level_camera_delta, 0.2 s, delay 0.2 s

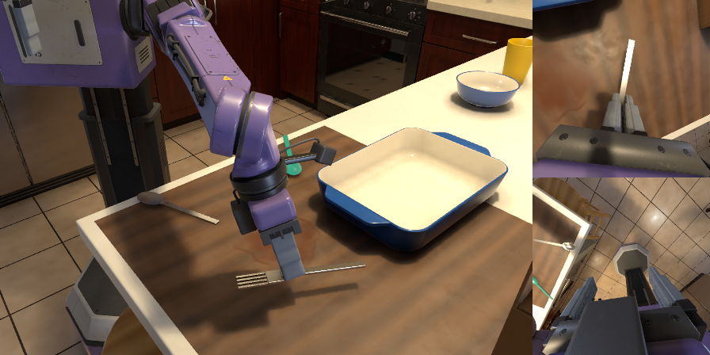R -431 208 716, 0 100 0, -99 0 10, 94. L 28 424 431, 28 95 -12, 19 -17 -97, 10. Camera 1398, -1 55 84, 100 1 0

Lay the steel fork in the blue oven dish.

R500500500 L516454520501493500496
